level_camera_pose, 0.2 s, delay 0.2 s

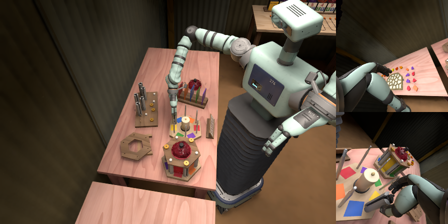R 7 986 862, 1 100 -2, -10 -2 -100, 40, tips 13 13 104, 20 66 105, 5 66 106. L 269 458 288, 0 100 0, 90 0 44, 81, tips 13 10 103, 18 -89 104, 3 -90 105. Base. Camera 1987, -3 76 66, 100 3 0
R502747466501600498490498400040t500500500i500500500m500500500 L567615322500600500590500544081t500500500i500500500m500500500 B500500500

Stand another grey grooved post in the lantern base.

R501736466500600498484498401040
